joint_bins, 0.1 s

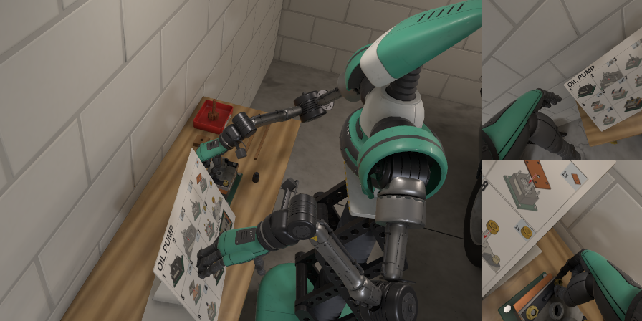R joints 31 25 -47 104 17 -76 39, 488 -48 87, 0 0 -100, 98 21 0, 3, tips 14 34 124, 18 59 125, 7 45 63, -10 42 56, -22 42 51. L joints 2 56 41 118 66 -101 4, 373 466 342, 0 0 -100, -100 0 0, 96, tips 15 12 123, 21 -106 124, 4 -106 125, -13 -107 122, -28 -104 102. Torso joints 371. Base. Camera 390 1023 1132, 0 -74 -67, -99 -9 11

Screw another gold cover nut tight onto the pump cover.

130 133 128 127 141 137 112 7 128 128 128 128 128 128 128 128 128 128 128 128 128 128 128 128 128 128 128 128 128 128 255 128 128 128 128 128 128 128 128 128 128 128 128 128 128 128 128 128 128 128
